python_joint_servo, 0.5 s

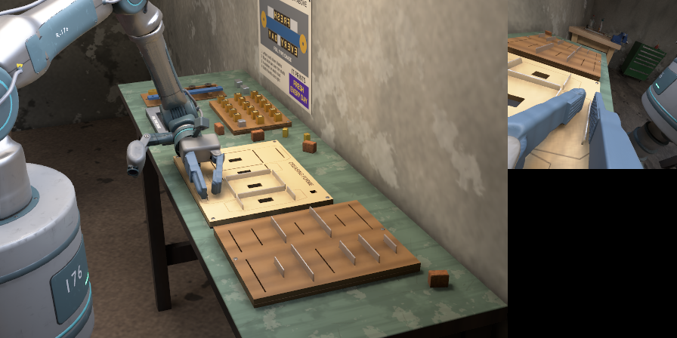R joints -70 70 86 -40 88 -18, 321 340 18, 38 -86 -34, -91 -41 4, 13. Torso joints 268. Base. Camera 586 -912 651, -12 90 -42, 99 11 -3
arm.servo_j([-1.230, 1.218, 1.499, -0.703, 1.544, -0.321])
arm.gripper.move(0.013)
torso.move(0.268)
base.move(0.000, 0.000, 0.000)

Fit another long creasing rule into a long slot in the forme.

arm.servo_j([-1.196, 1.158, 1.548, -0.733, 1.543, -0.339])
